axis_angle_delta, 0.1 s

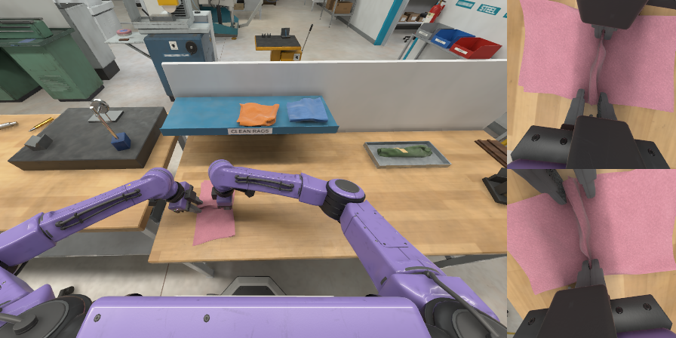R 421 104 15, -1 5 -100, 100 3 0, 4. L 417 220 18, 10 -31 -95, -100 -3 -9, 25. Base. Head 0 52. Camera 124 0 630, 62 0 -79, 0 -100 0

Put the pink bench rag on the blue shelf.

right position: 0.1 -0.1 -0.2; rotation: -0.88 0.45 0.15 0.2; gripper: 0.0
left position: 0.0 -0.1 -0.3; gripper: 1.8
